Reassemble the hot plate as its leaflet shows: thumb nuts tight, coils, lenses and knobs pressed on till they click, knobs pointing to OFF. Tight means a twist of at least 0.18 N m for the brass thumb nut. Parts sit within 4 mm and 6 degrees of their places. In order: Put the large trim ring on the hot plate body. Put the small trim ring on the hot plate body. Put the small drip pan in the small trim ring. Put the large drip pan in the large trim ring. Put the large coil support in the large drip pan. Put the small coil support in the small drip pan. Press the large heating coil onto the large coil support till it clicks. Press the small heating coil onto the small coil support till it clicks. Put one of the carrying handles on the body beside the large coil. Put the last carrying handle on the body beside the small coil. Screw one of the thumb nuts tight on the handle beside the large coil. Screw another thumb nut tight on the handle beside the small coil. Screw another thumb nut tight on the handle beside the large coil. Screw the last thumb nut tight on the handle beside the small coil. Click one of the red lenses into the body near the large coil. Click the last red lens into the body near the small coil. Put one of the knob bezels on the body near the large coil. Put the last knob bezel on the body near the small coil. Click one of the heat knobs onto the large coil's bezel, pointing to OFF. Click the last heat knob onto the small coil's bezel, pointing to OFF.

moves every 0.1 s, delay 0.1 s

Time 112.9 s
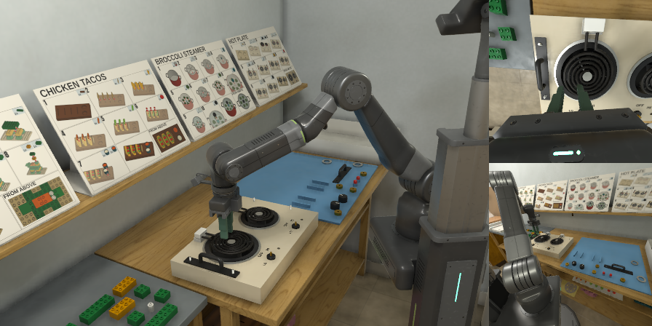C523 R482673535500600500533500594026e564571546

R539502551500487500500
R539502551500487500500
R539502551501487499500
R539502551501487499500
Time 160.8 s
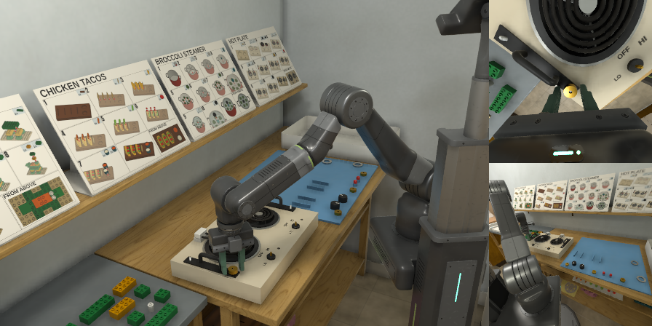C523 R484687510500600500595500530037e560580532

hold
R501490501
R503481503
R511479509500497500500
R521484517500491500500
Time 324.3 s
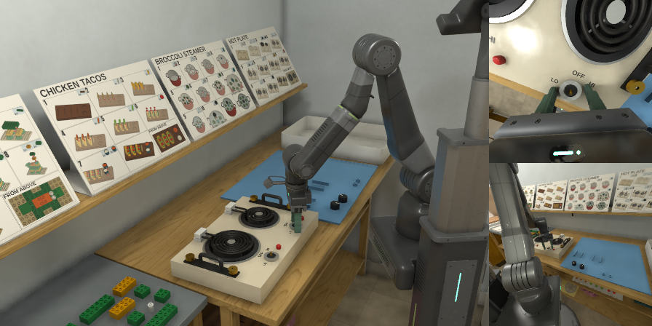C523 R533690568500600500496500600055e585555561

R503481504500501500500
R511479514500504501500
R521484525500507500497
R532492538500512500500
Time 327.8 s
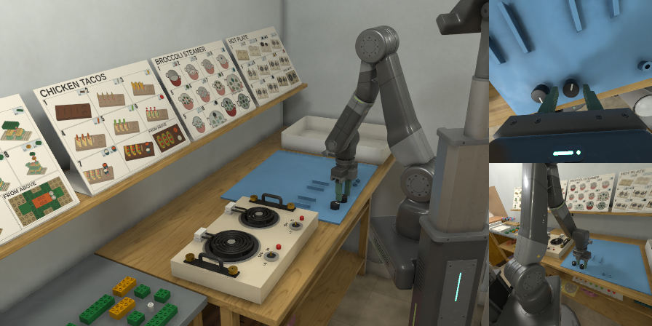C523 R584700633500600499569500572048e595555601

hold
hold
R501499500500500500460
R501499499500500500460
R501499499500500500460
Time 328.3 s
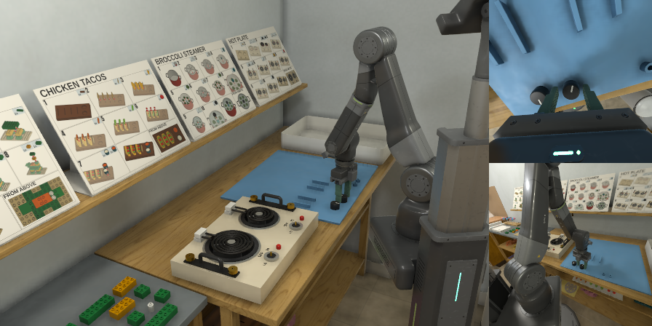C523 R584700633500600499569500573048e595555602

R501500500500500500460
R501500500500500500490
R500500500500500500490
R500500500500500500490
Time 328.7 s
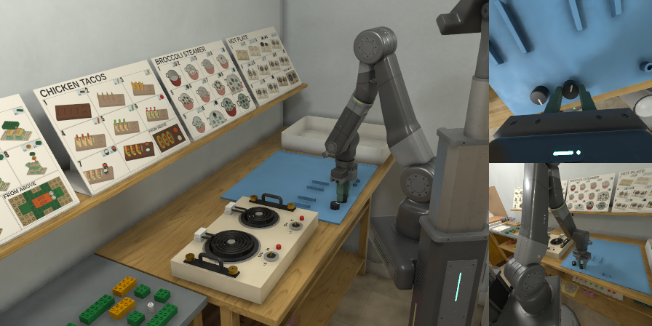C523 R584700633500600499569500572032e595555602

hold
hold
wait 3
R501492497
R503484493
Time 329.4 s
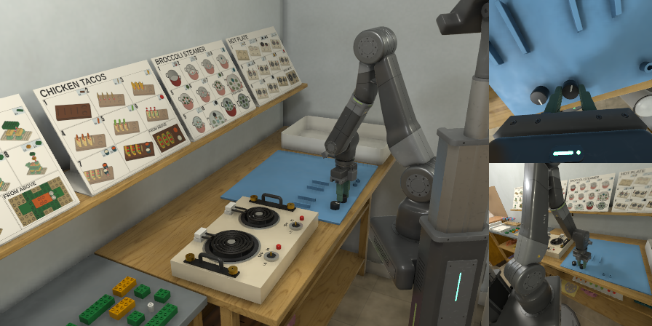C523 R584700633500600499569500572032e595555602

R507484478500498500500
R509488462500495500500
R501489450500493500500
R489489445500493500500
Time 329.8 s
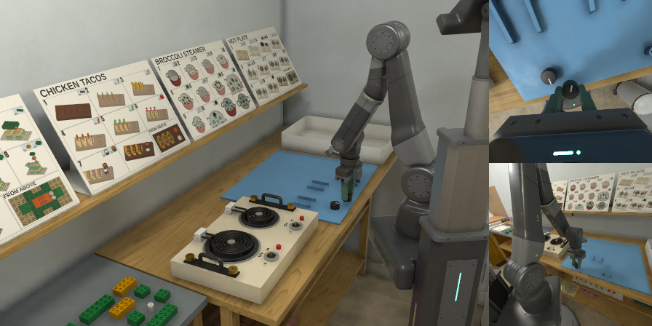C523 R586694621500600500565500576032e601550592

R475490446499493500500
R466490449499493500500
R461489453499493501500
R458489454499493501500
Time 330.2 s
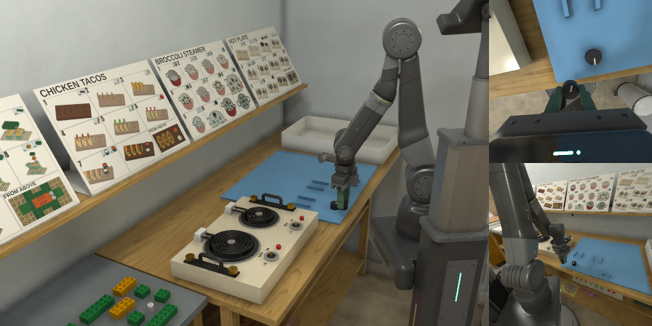C523 R575689599501600501557499582032e605547576

R458489455498493500500
R457489455498493500500
R457489455499493501500
R457489454499493501500
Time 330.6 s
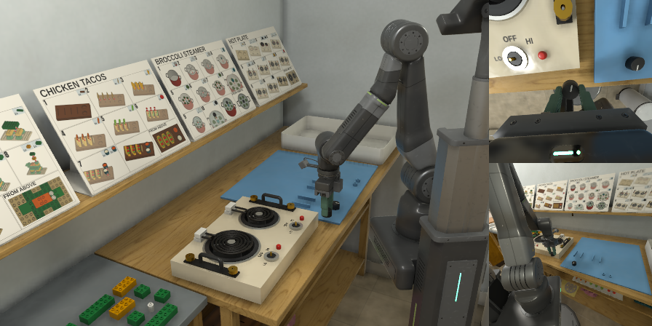C523 R555684576501600501547499588032e603547566

R457489454499493500500
R458489455499494500500
R458489455499494500500
R458489456499493500500
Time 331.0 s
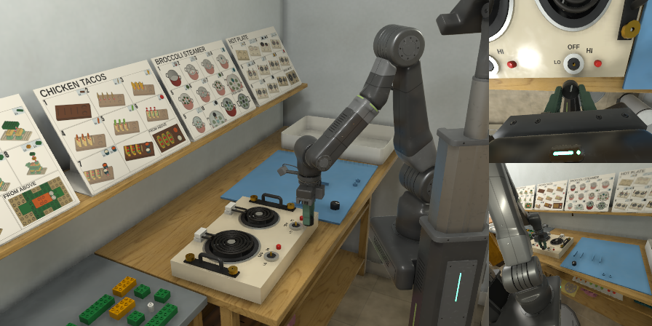C523 R538679556501600500538499592032e597550558

R460490458499493500500
R463491461499494501500
R468492466499495501500
R472493470499495501500
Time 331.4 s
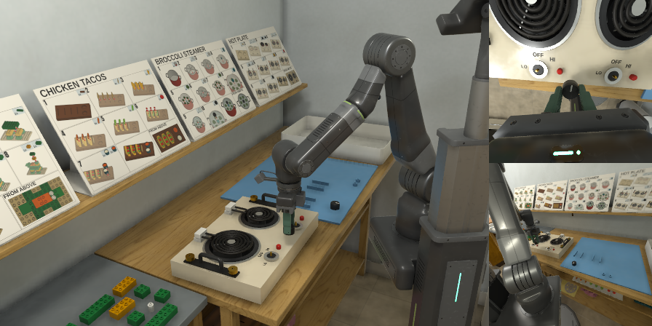C523 R523676541501600500530500595032e591553552

R476496475500495500500
R480499479500496500500
R484503484
R489507489499499501500
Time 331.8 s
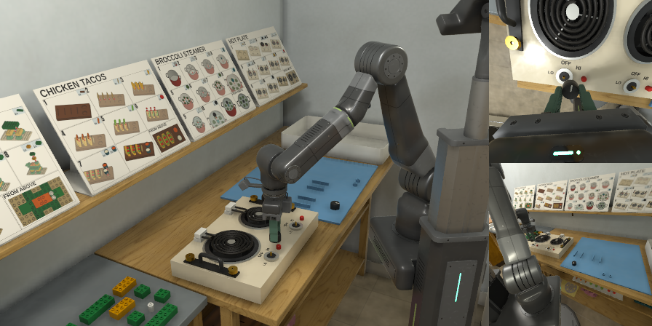C523 R514675530501600500524500597032e584557546

R495510495
R499509499
R501505500500500500500
hold
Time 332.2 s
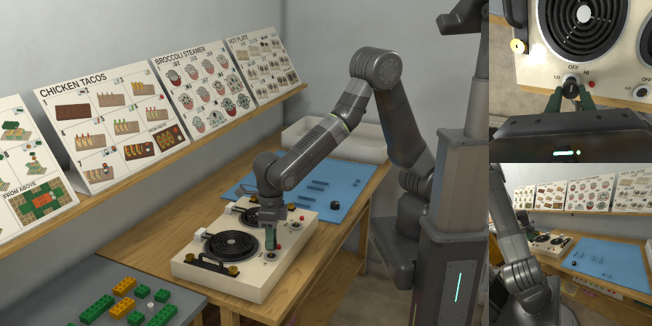C523 R511679527500600500524500597032e580560544

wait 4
R501499502
hold
R501499502
hold
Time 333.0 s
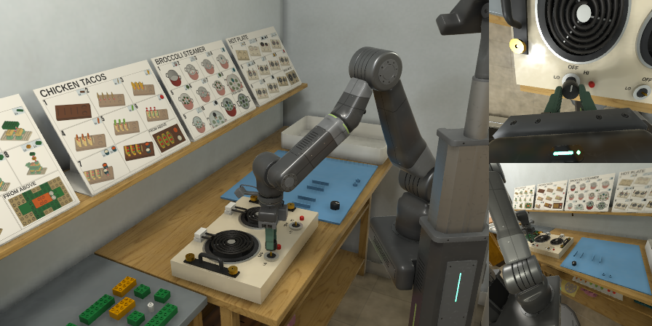C523 R511679528501600500524500597032e580560544

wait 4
R501503501
R501508502
R501510502
R501509501
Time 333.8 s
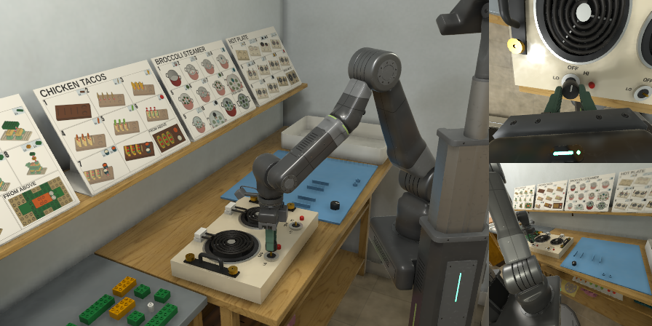C523 R511681528501600500524500597032e579561543

R501507501
R501505501
hold
hold
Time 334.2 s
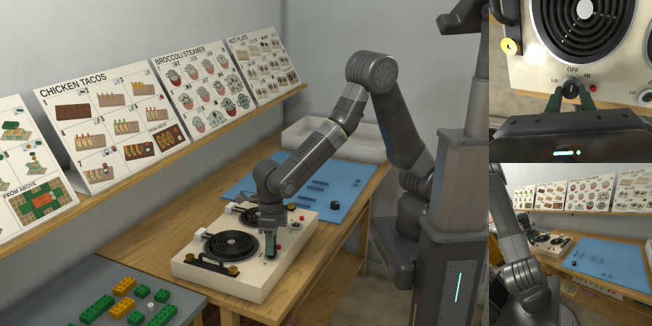C523 R511684528501600500524500597032e577562543

hold
R501502501
R501505501
R501506501
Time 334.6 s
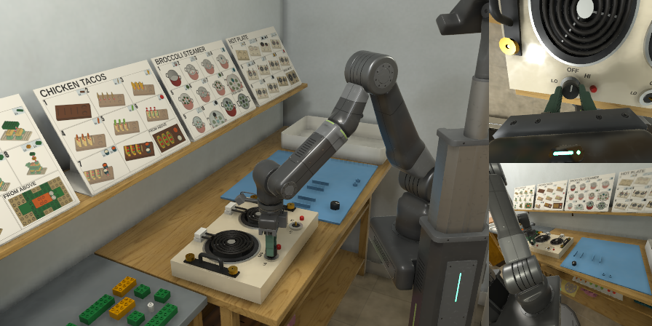C523 R511686528500600500524500597032e577563542

R501506501
R501507501
R501509501
R501509501
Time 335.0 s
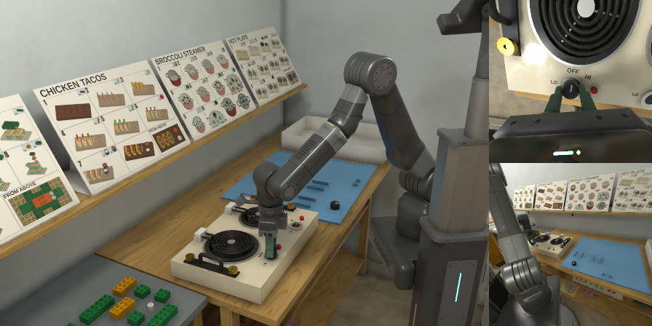C523 R511686528500600500524500597032e576563542

R501508501
R501505501
R501502501
R501499501
R501497501
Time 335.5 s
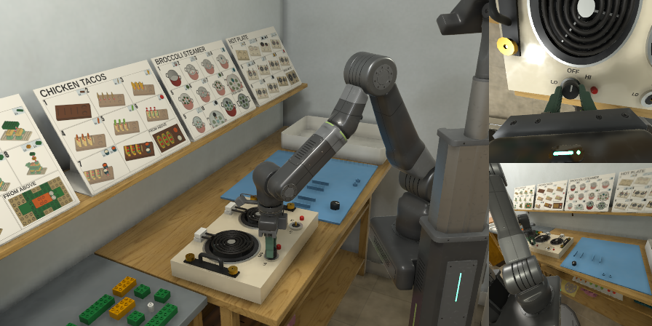C523 R511686528500600500524500597032e576563542

hold
R501496501
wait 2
R501498501
R501499501500501500513
hold
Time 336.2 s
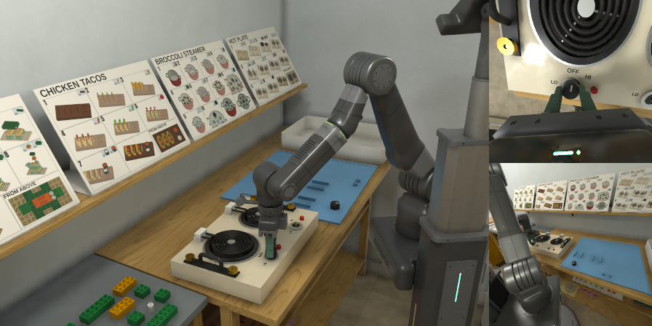C523 R511686528500600500524500597032e576563542

hold
hold
hold
hold
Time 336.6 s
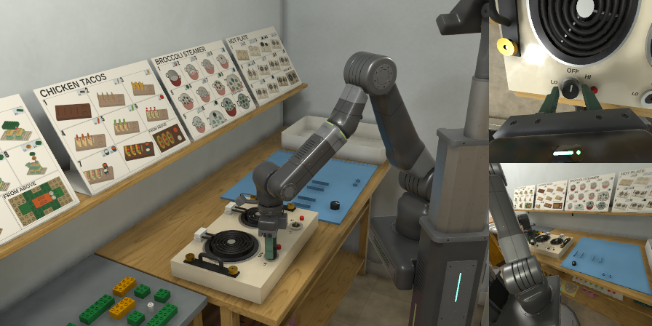C523 R511686528501600500525500597045e577563542

hold
R501500501
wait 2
R501491501
R502482502
R508478510
R515481521499502500500
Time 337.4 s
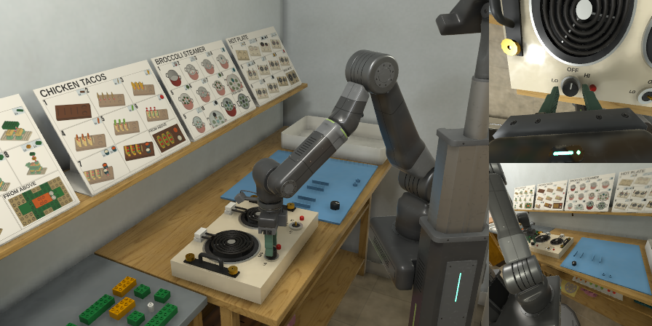C523 R511682528501600500525500597045e578561543

R524488534499505499500
R531496544499508498500
R535502549499509497500
R536504549499509498500
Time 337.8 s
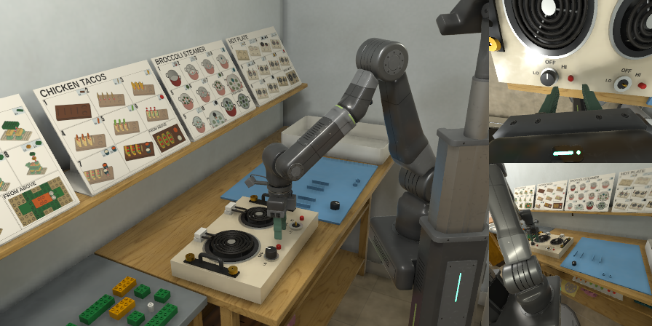C523 R522677544502600498533501594045e588554554

R535505549499509498500
R535505549499509498500
R535505550499508498500
R535505549499508498500
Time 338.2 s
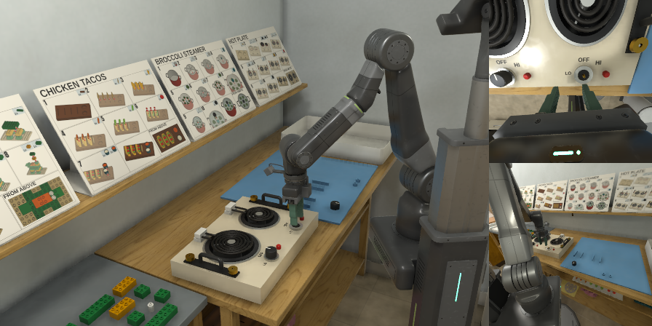C523 R535680563505600496544502590045e593551561

R535505549500508497500
R535505549500508497500
R535505549500508498500
R535505549500509498500
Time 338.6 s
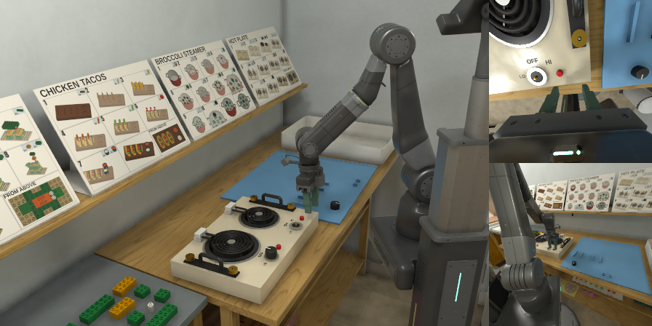C523 R549682584507600493554502584045e598549570

R533505546500508498500
R530504543500507498500
R527504538500506498500
R524504534500506498500
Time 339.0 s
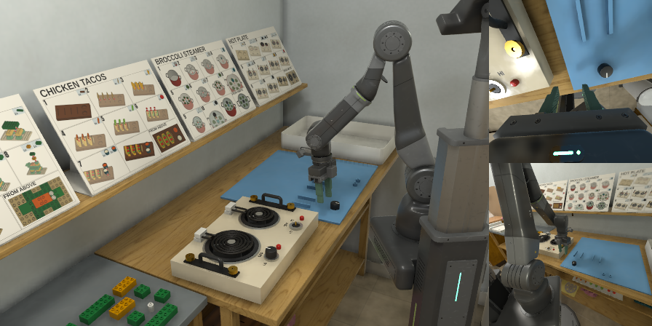C523 R563684604509599491564501577045e600549579

R520505529500506498500
R517506525500505498500
R513508519500503499500
R510509513
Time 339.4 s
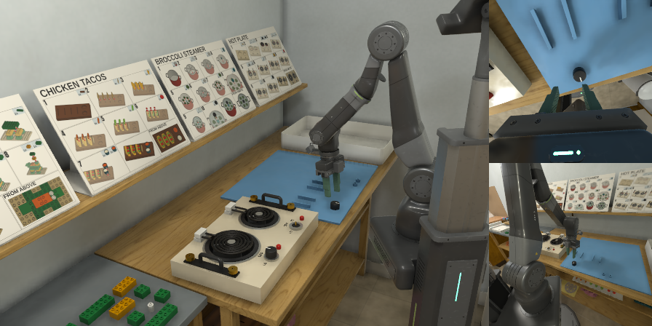C523 R572687618510599489571500571045e599550588

R506509507
R503509502
R501506500
hold
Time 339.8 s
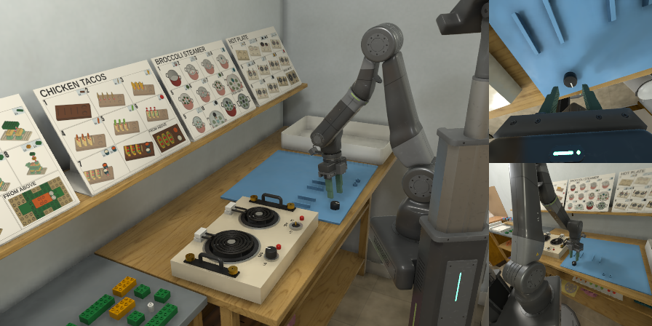C523 R574691620510599489571500570045e596552591

hold
R501499500
hold
hold
hold
R501500499
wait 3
R501506499500499500500
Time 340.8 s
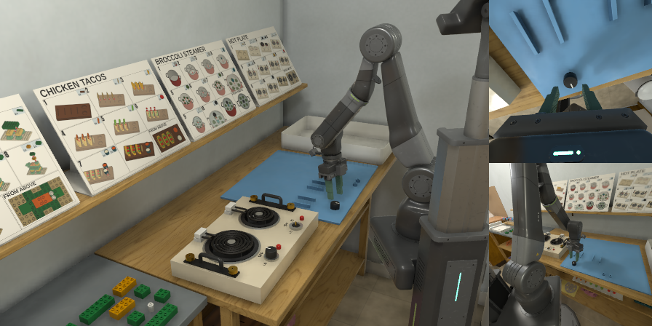C523 R574691620511599489571500570045e596552591

R501513499500498500500
R501517499500498500500
R501516499
R501513499
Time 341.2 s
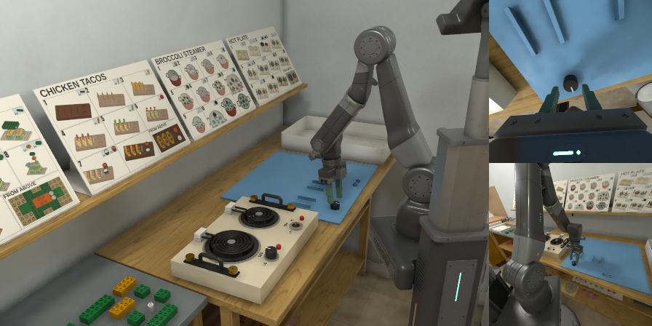C523 R574695620511599489570500572045e591554593

R502509499
R502505500
hold
hold
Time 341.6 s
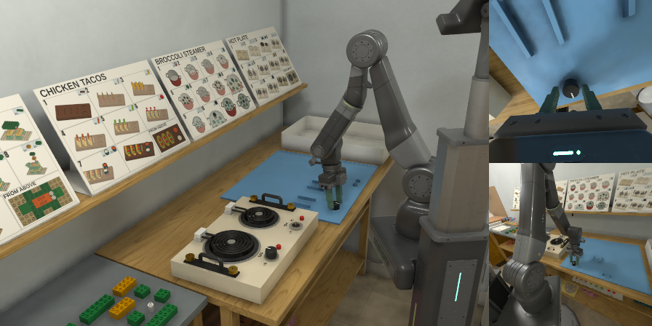C523 R574700620511599490569500572045e587557596

R500499499500500500460
R500499499500500500460
R501500500500500500460
R501500500500500500463
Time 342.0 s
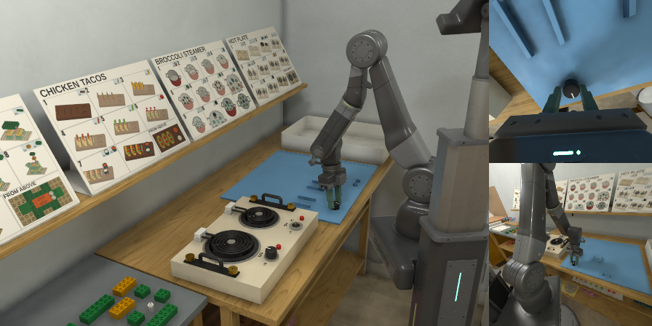C523 R574700620511599490570500572032e587556595

hold
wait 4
R500491498
R499484496500498501500
R496484493500491501500
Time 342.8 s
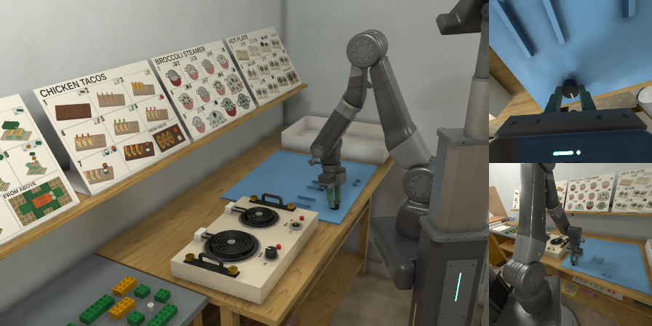C523 R574697619511599490569500572032e591554593

R493489490500482500500
R490491488500474500500
R489492486500469500500
R488492484500467500500
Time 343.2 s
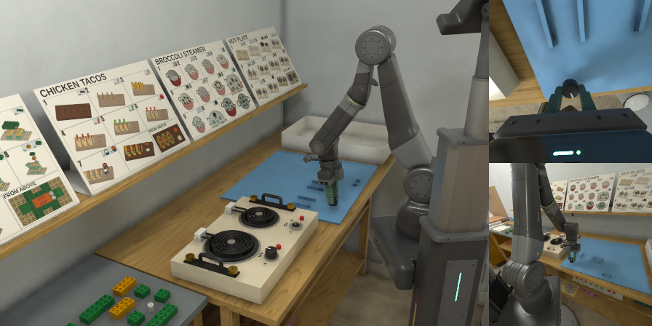C523 R570693615513599493545500589032e592552586

R487491482500467500500
R486491482500467500500
R486492483500467500500
R486492483500467500500
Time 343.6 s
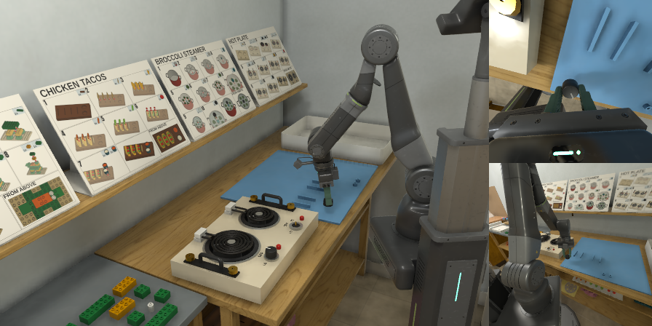C523 R564689607515599501496500600032e593551579

R486491483500467501500
R485491482499467501500
R485492482499467500500
R485492482500467500500
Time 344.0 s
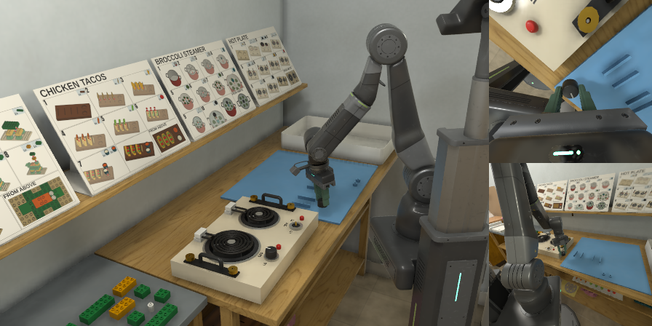C523 R558686599513599508449500586032e596550573

R486491483500467500500
R486491483500468500500
R485492482500468500500
R485492482499467501500
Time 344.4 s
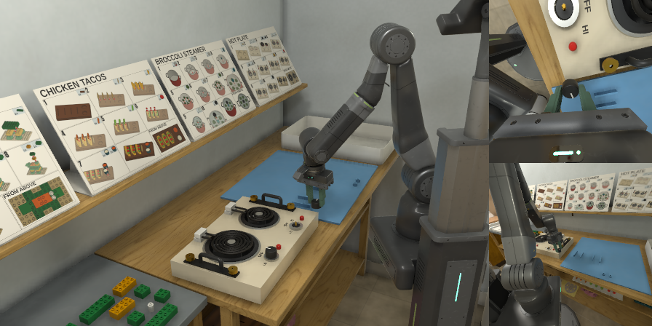C523 R552682592509599513417500556032e598549569

R485491482499467501500
R485491482500467500500
R484492482500467500500
R485492482500467500500
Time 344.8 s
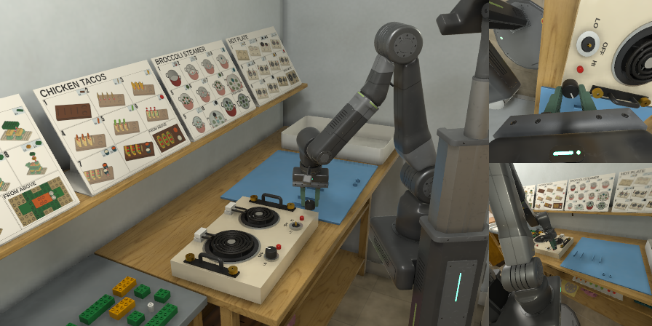C523 R545679584501599515400500510032e600548566

R486492483500467500500
R487493484499469500500
R489495487499471501500
R492497490500474501500
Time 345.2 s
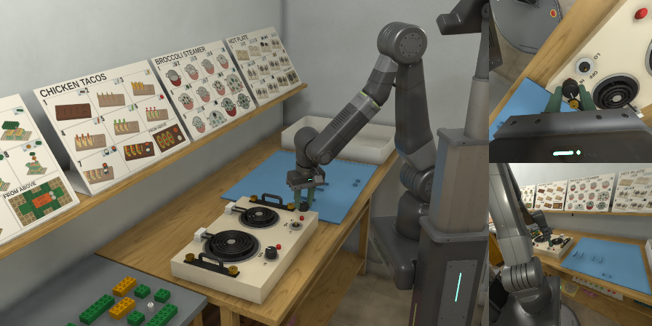C523 R538676576494599514410500457032e602548563

R494498491500478500500
R495499493500481500500
R495499494500484500500
R494502492499490500500
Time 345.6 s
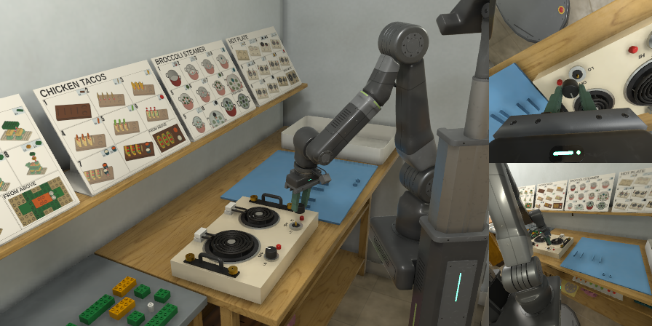C523 R535675572489599511428500431032e602548563

R493505491
R495508494
R499509498
R501506500
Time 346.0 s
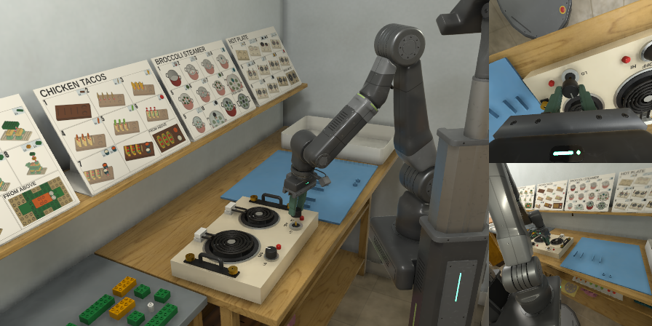C523 R533677569489599510432500426032e599549561

hold
hold
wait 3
R501503501501499500500
R501507502
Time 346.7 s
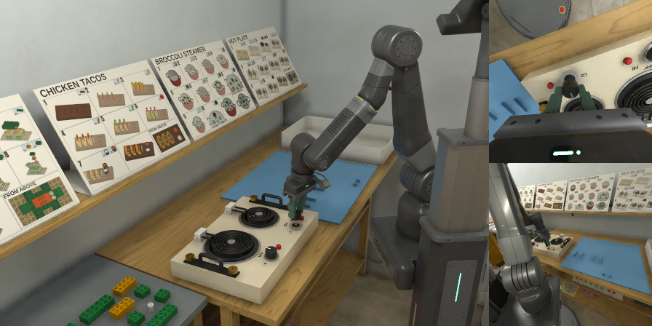C523 R533679568489599510432500427032e598549561

R501509502
R501508502
R501507501
R501505500
